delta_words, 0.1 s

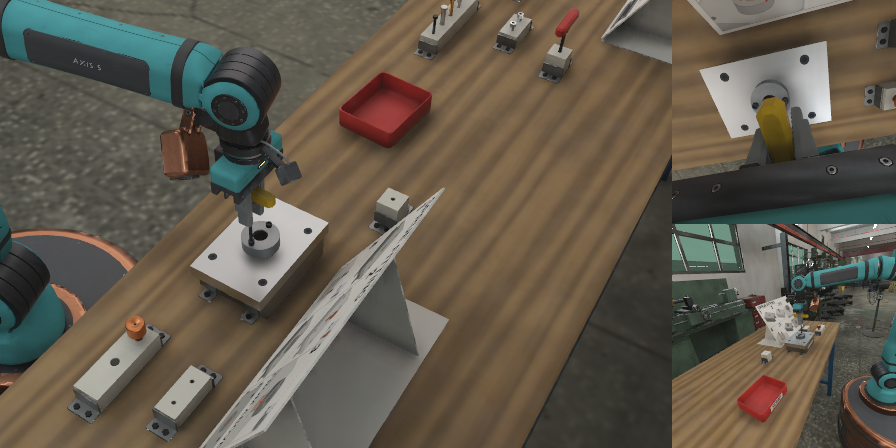R -108 889 849, 0 100 -1, -51 -1 -86, 17. Camera 1041, 1 73 68, 100 -2 0

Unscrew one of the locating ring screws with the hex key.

R right 1 up 8 tipaway 1 cw 3 close 17
